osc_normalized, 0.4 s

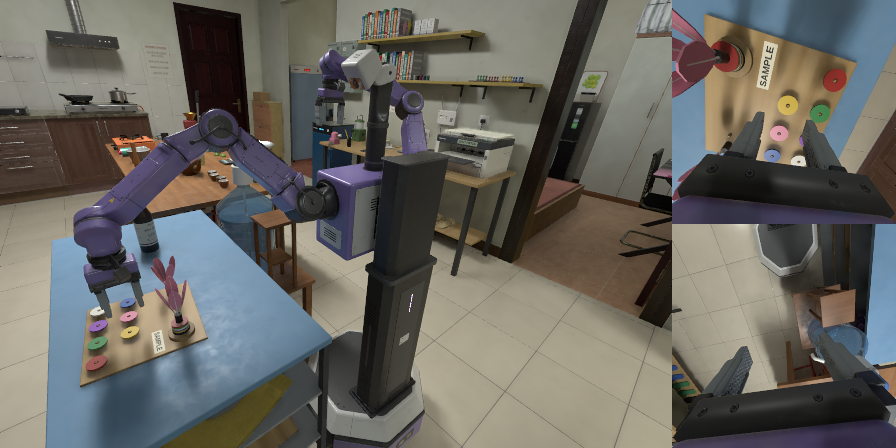R 413 -92 457, 0 0 -100, 0 100 0, 94. L 137 713 98, 0 -1 -100, -2 100 -1, 54. Base. Camera -617 675 604, 71 -56 -42, -61 -79 4

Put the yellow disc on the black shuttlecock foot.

[0.000, 0.000, 0.000, 0.000, 0.000, 0.000, -1.00, -0.005, 0.005, -0.035, 0.000, 0.000, 0.000, -0.15, 0.000, 0.000, 0.000]
